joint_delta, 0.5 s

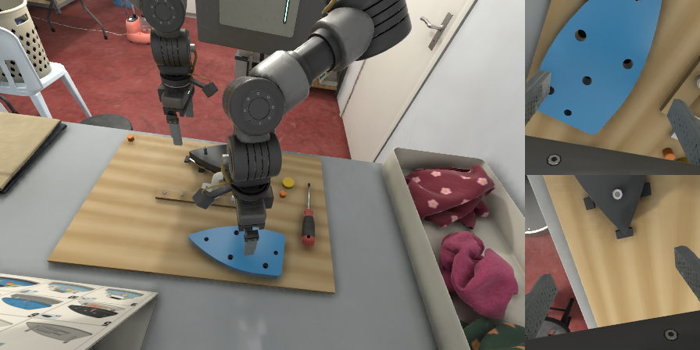R joints 114 12 -127 128 -51 1 -78, 398 -131 905, 0 1 -100, 99 11 0, 110. L joints 100 -2 -129 60 -60 28 -95, 634 94 877, -1 0 -100, -94 -34 1, 110. Torso joints 713. Camera 916 126 1367, -66 -3 -75, -17 98 11

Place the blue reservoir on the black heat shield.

R564716521583404550379500 L446429465345495547262500 T501
